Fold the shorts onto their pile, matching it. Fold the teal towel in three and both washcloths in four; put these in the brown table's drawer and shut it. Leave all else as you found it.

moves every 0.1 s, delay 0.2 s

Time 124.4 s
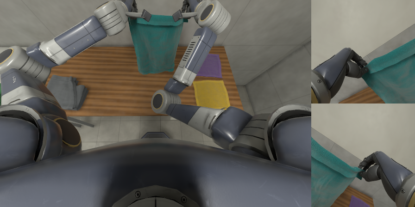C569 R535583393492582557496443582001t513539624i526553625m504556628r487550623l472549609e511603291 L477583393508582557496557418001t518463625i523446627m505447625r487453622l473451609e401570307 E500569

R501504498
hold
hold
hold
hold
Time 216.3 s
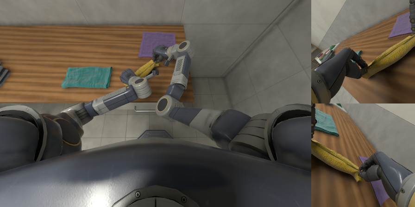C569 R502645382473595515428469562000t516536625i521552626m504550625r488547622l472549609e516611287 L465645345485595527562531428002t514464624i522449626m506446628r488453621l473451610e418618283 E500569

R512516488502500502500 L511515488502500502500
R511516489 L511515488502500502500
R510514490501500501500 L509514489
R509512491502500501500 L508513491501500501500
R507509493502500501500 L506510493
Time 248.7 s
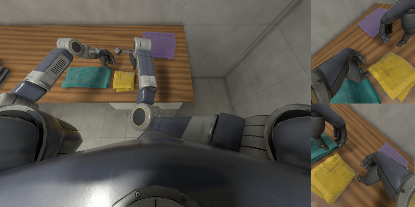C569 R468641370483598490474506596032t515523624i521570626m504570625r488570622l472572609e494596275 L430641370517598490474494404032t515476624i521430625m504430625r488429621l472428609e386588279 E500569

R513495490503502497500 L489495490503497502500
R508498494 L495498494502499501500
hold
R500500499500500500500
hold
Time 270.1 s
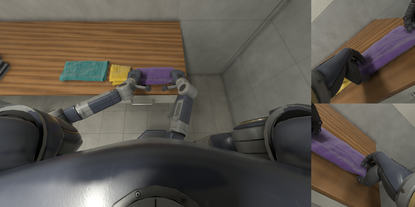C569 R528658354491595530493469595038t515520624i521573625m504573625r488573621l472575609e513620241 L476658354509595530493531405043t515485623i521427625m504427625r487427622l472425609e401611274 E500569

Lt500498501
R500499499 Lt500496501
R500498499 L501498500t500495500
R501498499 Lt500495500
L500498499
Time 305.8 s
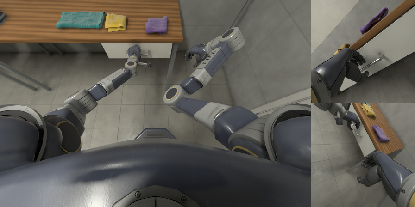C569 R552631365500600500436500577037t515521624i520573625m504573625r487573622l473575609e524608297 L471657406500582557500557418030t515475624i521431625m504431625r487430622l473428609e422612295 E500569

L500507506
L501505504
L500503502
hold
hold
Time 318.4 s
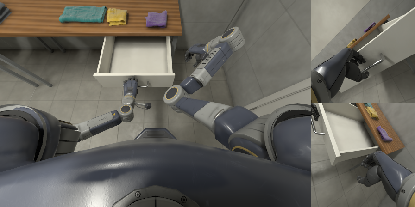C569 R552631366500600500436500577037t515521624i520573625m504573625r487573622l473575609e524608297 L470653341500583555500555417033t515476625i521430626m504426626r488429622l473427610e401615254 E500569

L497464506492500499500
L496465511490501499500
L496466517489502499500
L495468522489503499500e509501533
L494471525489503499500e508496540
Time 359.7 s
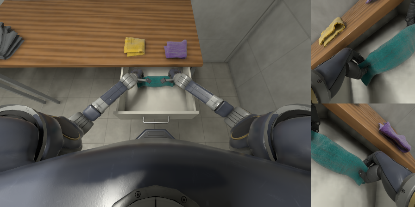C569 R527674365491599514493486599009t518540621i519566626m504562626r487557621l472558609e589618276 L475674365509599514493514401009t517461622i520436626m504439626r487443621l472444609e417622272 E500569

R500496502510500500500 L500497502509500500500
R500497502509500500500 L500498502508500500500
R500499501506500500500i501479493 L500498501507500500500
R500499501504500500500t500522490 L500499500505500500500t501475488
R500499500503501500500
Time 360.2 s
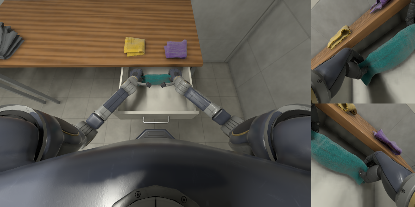C569 R527671367491595531493468595008t518541621i519566626m504562626r487557621l472558609e586622268 L475672367509595531493531405008t518460622i520436626m504438627r487443621l472444609e422626263 E500569

Rt500522490
hold
Rl500499500
hold
R500501499 L500500499
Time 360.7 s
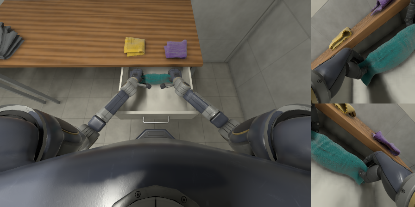C569 R527671368491593535493464593008t519541621i521566626m504562626r487557621l472558609e584624265 L475672368509593535492535407008t518460622i520436626m504438627r487443621l472444609e423627261 E500569

R501503498 L500502498
R500504497 L499505497
R500505497 L499506497
R500506496 L500506496
R500507496 L500506496
R500507496500500500500 L499506496500499500500
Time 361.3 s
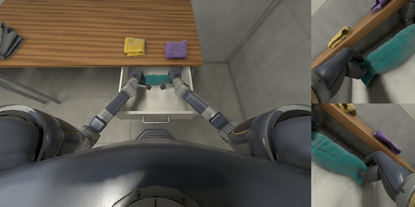C569 R527673367491593535493464593008t519541621i521566626m504562626r487557621l472557609e583625264 L475674367509593534493535407008t518460622i520436626m504438627r487443621l472444609e424628259 E500569

R500506496499500500500 L500506496499499500500e500500500
R500506496498500500500 L500506496
R501506497498500500500 L499506496498500500500
R501505497496500500500 L500505497496500500500
R500504497494500500500 L499504498494500500500
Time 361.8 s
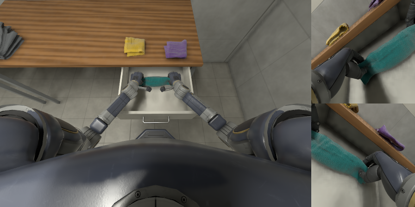C569 R527678365491594533493466594008t519541621i521566626m504562626r487557621l472557609e582625263 L475677365509594534493534406008t518460622i520436626m504438627r487443621l472444609e426628258 E500569

R500503498492500500500e510490520 L499504498492500500500
R501503499491500499500 L500504498491500500500
R501503500491500499500 L500504499491500500500i500522492
R501503500491501500500t500524489m500488495 L499503500491500501500
R501503500492501500500 L499503500491500501500t501474488
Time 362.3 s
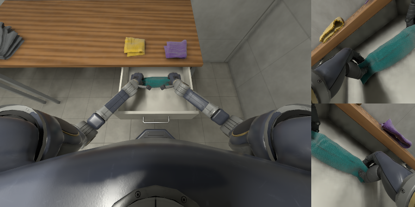C569 R527680364491597521493478597009t519540622i521565626m504562626r487557621l472557609e587621270 L475680364509597522493522403008t518460622i520436626m504439626r487444621l472444609e421626265 E500569

R500504500492500500500 L499503500492499500500t501473487m500512495
R501504500492500500500 L499504500492499500500
R501504500492500500500 L499504500492500500500
R501504499493500499500 L500504499494500500500
R501504499495500499500 L500504499496500501500
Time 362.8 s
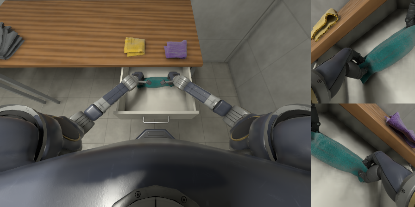C569 R527681364491599507493493599009t519539622i521564626m503561626r487557621l472557609e589617279 L475681364509599506493507400008t518461623i521437626m504439626r488444621l472444609e418622275 E500569

L499503498497500501500
hold
Ll500501500
hold
hold
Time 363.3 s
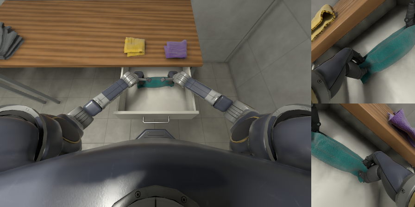C569 R527681364491600500493499600009t519538623i521564626m503561626r487557621l472557609e589614283 L475681364509600500493501400008t518462623i521438626m504440626r488444621l472445609e417620279 E500569

R501502497498501500500 L499501498499500500500
R501499497497501500500 L499498498498500500500
R501496498497500500500t500526488i499481493e503494508 L499496498497500500500m500512495
R501493498497500500500 L499493498496500501500
R500492498496500500500 L500492498495500501500
R500493498494500500500 L500492498494500500500t501471486e496491513
R500494497493500500500 L500494496493500500500i499520492
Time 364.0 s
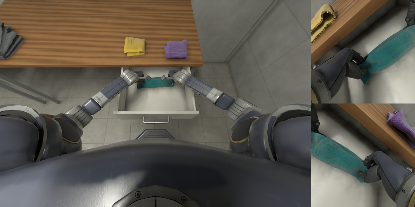C569 R527679363491600496493503600009t519538623i521564626m503561626r487557621l472557609e590612285 L475679363509600496493497400008t518462623i521438626m504440626r488444621l472445609e416618280 E500569

R500494495492500499500 L500495495493500500500
R500495494492500499500i499481493l501499500 L500495494493500500500
R500497494493500500500t500527487 L500496494493500500500
R500498495495500501500i499481493 L500498495494500500500
R500498495496500500500m501490496 L500498496496500500500
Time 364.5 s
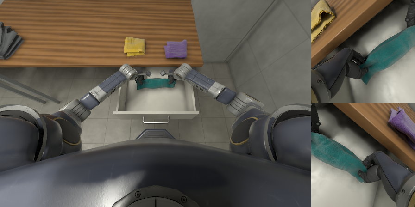C569 R527676361492598483493517598009t519537623i521563625m503560625r487556621l472557609e591609290 L475676361508598483493484402008t518463624i522439626m504441626r488444621l472445609e415615285 E500569

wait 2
Rt500528487m501490496
Ri499481493
hold
L499500499
R500501499 L499502499
R500503499 L500503499
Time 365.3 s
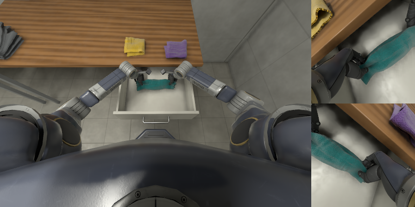C569 R527675359492597477493523597009t519537623i521563625m504559625r487556621l473556609e591608291 L475675359508597477493478403008t518463624i523439626m504441626r488445621l472445609e415614287 E500569

R500505500 L500505500
R500506501 L500506501
R500506501502500500500 L500505501502500500500
R500505501504500500500 L500505501504500500500
R500504502505500500500 L500505502505500500500
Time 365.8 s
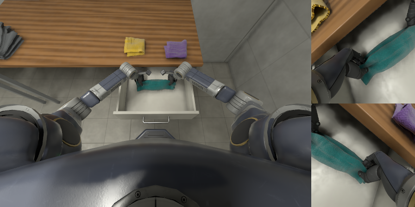C569 R527677360492597477493523597009t519537623i521563625m504559625r487556621l473556609e590608291 L475677360508597477493478403008t518463624i523440626m504441626r488445621l472445609e416614287 E500569

R500504504506500500500l500499500 L500504504506500500500
R500504504507500500500i499480493e500503495 L499503504507499500500
R500503504508500500500m501489495e501504494 L499503504508499500500
R500502504508500500500e500506492 L500503504508500500500
R500502504508501500500t500528487e499507491 L500502504508500500500t501470486
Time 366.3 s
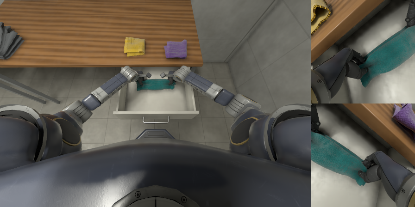C569 R527680362492599487493513599009t519538623i521563626m504560626r487556621l473556609e590611289 L475680362509599487493488401008t518463624i523439626m504441626r488445621l472445609e416617284 E500569

R500503503506500500500 L500503503506500500500
R500504501504500500500 L500504501504500500500
R501505500 L500504500i497520492e500499500
R501505500 L500504500
hold
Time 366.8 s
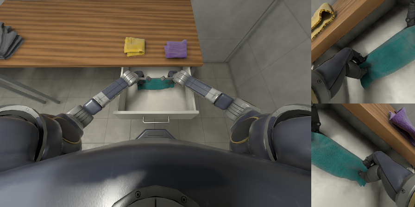C569 R527681365491600499493501600009t519538623i521564626m504560626r487556621l473555609e589613285 L475681365509600499493500400008t518462623i523439626m504440626r488444621l472445609e417619280 E500569

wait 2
Rt499522490i499483494m500492496r500501500l499503501 Lt501476489i500517494m501508496r500499500l499497501
Rt497501499i500499499m500506500r500513502l497515503 Lt499497498i501499499m501493499r500486502l498488502
Rt496476502i500518500m500519500r500527501l498527502 Lt498524502i501481500m501482500r500473502l500474502
Rt496467502i500523499m500524499l500526499 Lt497533501i500478500m501477500r500470500l501469499
Rt496463501i500524498m500521499r500522499l501517498 Lt498535500i499474499m500479500r500475498
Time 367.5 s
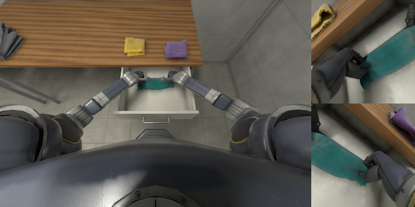C569 R527681365491600499493500600010t519538623i521565626m504562626r487560622l471560611e589614285 L475682365509600500493501400009t518462623i521438626m504439626r487441621l471442610e417619280 E500569

Rt497470498i500513499m500514499r500511499l503509497 Lt499526497i499479498m500479498r501483498l501488497
Rt498478497i500504500m500506500l501507498 Lt499517497i499484498m500483498r501489498
Rt498486497i500499500m500502500r500501500l501506498 Li500489498m500487498
Rt499497500i500498500m500499500r500497500l500503499 Lt500501500i500499500m500496500r499503501l500501500
Rt500519502i500493500m500496499r500494500l500498500 Lt501482502i500513501m500507501r499511501l500504500
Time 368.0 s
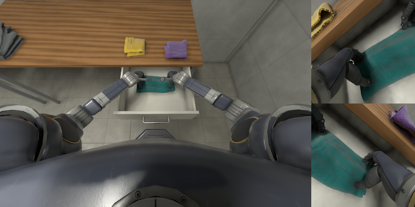C569 R527682365491600499493500600076t515498623i521591625m504589625r487589622l473586610e589614285 L475682365509600500493501400079t515502623i520407625m504409624r488406621l472410609e417619280 E500569

Rt501534501i500487500m500492499r500495500l499498500 Lt501468501i500521502m500513501
Rt502540498i500484500m500491499l499499499 Lt502462497i500523500m500514500
R500500500t502528497i500488499m500491500r500495500l499498499 Li500517499m500511500r500506500l500504500
Rt501513498i500490499m500490500r500489500l499492498 Lt501487497i500513498m500512500r500512501l500511500
Rt500503499i500492499m500490500r500485500l499488498 Lt500499500i500509499m500511500r500515501l500514500
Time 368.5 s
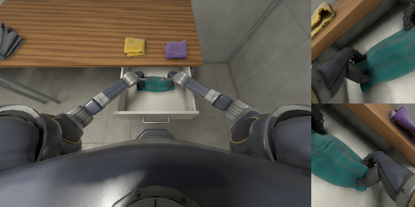C569 R527682365492600499493500600046t516519624i521578625m504582624r487584622l473583611e589614285 L475682365509600500493500400045t516478624i520420626m505415624r487414621l472414609e417619280 E500569

Rt499499500i500494499r500487500l500490499 Lt499505501i500506500r500514500l500513500
Rt499498500i500497500m500495500r500491500l500493500 Lt499505501m499505500r500510500l500509500
Rt499497501r500495500 Lt499505501r500507500l500506500
Rt499497501l500497500 Lt499504501i501501500r500504500
Ri500499500r500497500 Ll500502500
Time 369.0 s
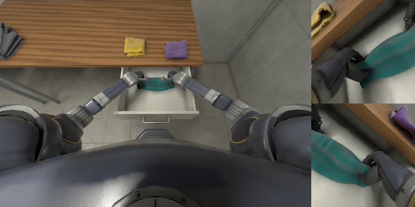C569 R527682365492600499493500600028t516527623i521570625m504570625r487569622l472570609e589614285 L475682365509600500493500400025t516470622i520432625m504429624r487431622l472430609e417619280 E500569

Rm500498500l500498500 Lt499503501m500501501r500502499
Rt499498500 Ll500501500
Rr500498499 Lt499502501l500501500
Rl500499500 Lr500502500
L500500499l500501500
Lr500502500l500501500
hold
R500500499 Ll500501500
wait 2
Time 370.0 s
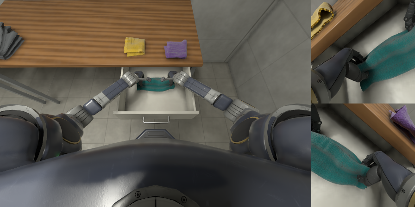C569 R527682365492600499493500600030t516524624i521570625m504568625r487564621l472566609e589614285 L475682365509600500493500400028t515475624i521433625m504432625r487437622l473435609e417619280 E500569

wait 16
R500501499 L500501499
hold
hold
hold
L500501499
hold
hold
hold
R500502498
L500501499
R500501499
hold
hold
Rt499498501m500500501 Lt500501500
Rt499493501i500505501m500506501r500506501l500506501 Lt500506501i500494502m500494501r500494501l499493502
Rt499484501i500515501m500517501r500517502l499517501 Lt500516501i500483502m500484501r500480501l498480501
Rt499479500i500521500m500522500r500523501l499523499 Lt500522500i500476500m500477500r500474501l497473499
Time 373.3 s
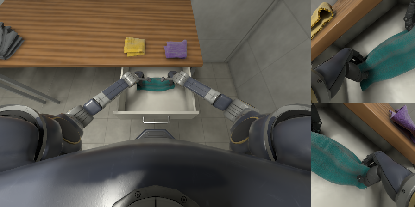C569 R527682365492600499493500600031t516524624i521570625m504568625r487564621l472566609e589614285 L475682365509600500493500400028t515476624i521433625m504432625r487437622l473436609e417619280 E500569

Rt500480500i500517499m500519499r501518500l499521497 Lt500521499i500479498m500479499r501478500l501481498
Rt500483499r500512499l501513497 Lt500516499i500485498m500483499r501482498
Rt500488499r500508499 Lt500511498i500494499m500489499r501487497l502496498
Rt500491499m500501500r500505499l501503499 Li500500501m500492500r500490497
Lt499504499l500497499
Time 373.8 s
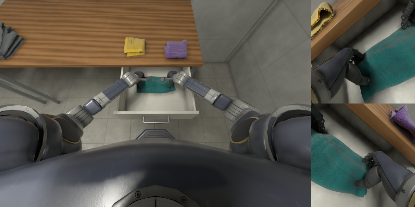C569 R527682365492600499493500600074t515503624i521592625m504592625r488588623l471592608e589614285 L475682365509600500493500400076t515499624i521407625m504408625r488409622l472409609e417619280 E500569

Lt500496501i500504501m500501501r499507501l500503501
Rt499499500 Lt500488502i499507501m500506501r499511502
Rt499500500 Lt501479501i499510500m500508500
Rt499501500 Lt501474500i499513500m500509500
Rt499502500 Lt501483499i500509500r500504500l500502501
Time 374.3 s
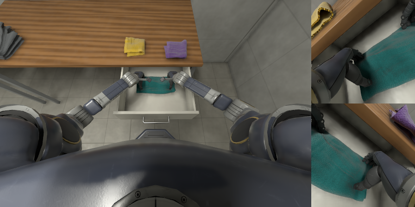C569 R527682365492600499493500600082t516496624i521592625m504593625r488593622l472595607e589614285 L475682365509600500493500400079t515500624i521408626m504404625r487406621l472409608e417619280 E500569

Rt499503500 Li500508499m500507500r500509500l500507500
Rt499504500 Lt500497499i500508499m500509500r500513500l500512500
Lt499500499i500506499m500508500r500512500l500511500
Rt499504501 Lt499501500i500504500m500506500r500509500l500507500
Rt499504501 Lm500504500r500506500l500505500
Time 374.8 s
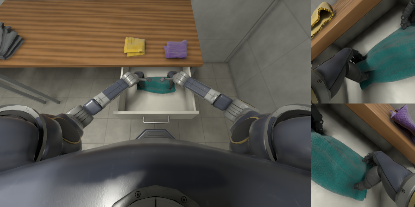C569 R527682365492600499493500600080t515497624i521592625m504593625r488593622l472595607e589614285 L475682365509600500493500400044t516478624i521422625m504417625r487418622l473418609e417619280 E500569

Lt499502500
Lt499501500i500501500m500502500r500504500l500503500
Rt499504500 Li500501500l500502500
Lt499501500l500502500
Rt499504500
Lm500501500
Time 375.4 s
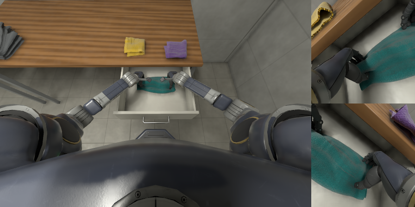C569 R527682365492600499493501600078t515500624i521592625m504593625r488593622l472595607e589614285 L475682365509600500493500400040t516479624i521426625m504424625r487429622l473427609e417619280 E500569

Lr500501500
Rt500504501
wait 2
Lt500501500
Rt500503500 Lt500507501i500495501m500495501r500494501l500495501
Lt500517501i500484501m500485501r500482501l499484500
Lt500523501i500479500m500480501r500475500l499476497
Lt500521500i500480499m500480500r501477499l500482496
Rt500502500 Lt500516498i500486498m500485499r501482498
Lt500510498i500495499m500490498r501488498l500496498
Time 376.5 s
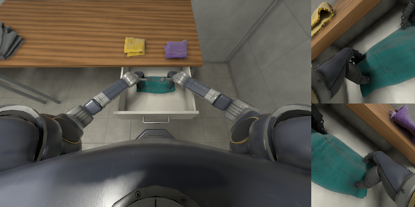C569 R527682365492600499493501600076t515502624i521592625m504593625r488593622l472595607e589614285 L475682365509600500493500400074t515497625i521409626m504409626r487410623l472408608e417619280 E500569

Li500500499r500492498
Lt500497501i500503501m500501500r500506500l499499500
Lt500489502i500505501m500506501r499510501
Lt500483503i500507502m500508501
Lt500484502i500507501r500505500
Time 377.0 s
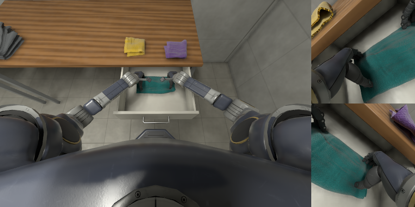C569 R527682365492600499493501600076t515501624i521592625m504593625r488593622l472595607e589614285 L475683365509600500493500400093t516508624i521402625m504399624r488399621l472405607e417619280 E500569

Lt500490501r500503500l500501500
Lt500498500i500501500
Rt500501500 Lt500502499i500499499r500502500l500501501
Rt500501501 Lt500504499i500498499r500502500
L500501499t500505499r500502500l500502501
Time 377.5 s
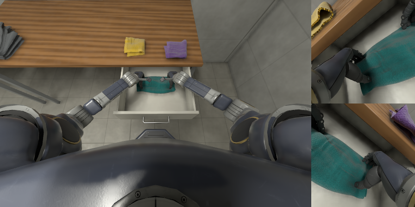C569 R527682365492600499493500600076t515501624i521592625m504593625r488593622l472595607e589614285 L475682365509600499493500400072t516494626i521409626m504405625r488407621l472407607e417619280 E500569

Lt499504499m500501500r500503500l500503501
L500501499
hold
Lr500502500
Lm500501500
Rt500501499 Lt500501500
hold
L500501499
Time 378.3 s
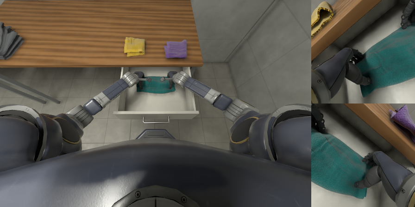C569 R527682365492600499493501600076t515501625i521592625m504593625r488593622l472595607e589614285 L475683365509600500493500400077t515498625i521407626m504406625r488411621l472410609e417619280 E500569

hold
Lt500501500l500501500
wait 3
R500494498504500500500 L500494498504500500500
R500486497508500500500t501501501 L500486497508500500500
R500480495510500500500 L500479495509500500500
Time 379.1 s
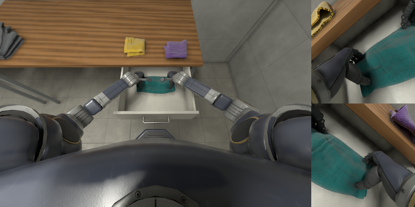C569 R527682365492600500493500600077t515501624i521592625m504593625r488593622l472595607e589614285 L475682365509600500493501400077t515499625i521407626m504407625r488411621l472411609e417619280 E500569

R500476491509500500500 L500475491508500500500
R501474484505500500500t500499500e509502482 L499474484505500500500t500505500i500495500m500495501r500490500l500491497e496504479
R501475479e512498486 L499475479e493502482
R502474481499500500500 L498474481499500500500m500496500e493499490
R502472485497500500500 L497472485497500501500e492497498
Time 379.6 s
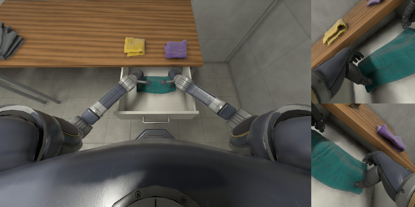C569 R528670360492599513493486599076t516501625i521592625m504593625r488593622l472595607e592617275 L475670360509599513493514401083t515502625i521404626m504405626r488407622l472406607e416623269 E500569

R503471488496500499500 L496471488496499501500e492495505
R504469490496501499500 L496470490496499501500l500499500e492494509
R505468493496501499500 L495468493496500501500e492492512
R506469495496501499500 L495468495496500500500e493491515
R506470498497500499500 L494470498497499500500e493490518
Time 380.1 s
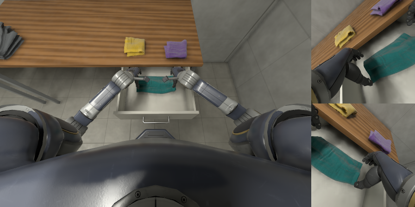C569 R529654353493599508495492600077t516501625i521592625m504593625r488593622l472595607e597613274 L473654353507599508494508401087t515504625i521402626m504402625r488402621l472402606e412621267 E500569

R506470502497500500500 L494470502497499501500e494489520
R506470506497501500500 L493470506e494486523
R507471508498501499500 L493471508498499501500
R507474510498501499500 L492474510498499501500
R507477510 L493478510498500501500
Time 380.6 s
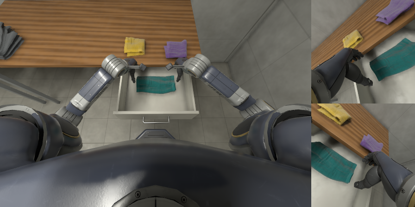C569 R533637354494600502496498600077t516501625i521592625m504593625r488593622l472595607e601606281 L469637354506600503496503400087t515504625i521402626m504402625r488402621l473403606e408615277 E500569

R506482509 L495483509
R504487507499500499500 L496487507499499500500
R502493503 L498493503
R500498500500500500500 L499498500
R500500499
